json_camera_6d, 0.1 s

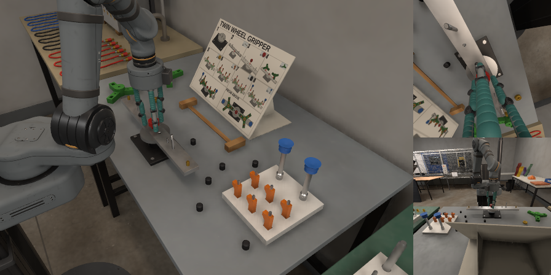R -165 -48 983, 2 79 61, -66 47 -59, 45. Base. Camera 1523, 0 -78 -63
{"arm": {"position": [-0.165, -0.048, 0.983], "rotation": [0.751, 0.395, -0.529, -0.660, 0.470, -0.586], "gripper": 0.045}, "base": [0.000, 0.000, 0.000]}

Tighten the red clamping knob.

{"arm": {"position": [-0.165, -0.048, 0.983], "rotation": [0.969, 0.138, -0.205, -0.247, 0.595, -0.765], "gripper": 0.045}, "base": [0.000, 0.000, 0.000]}
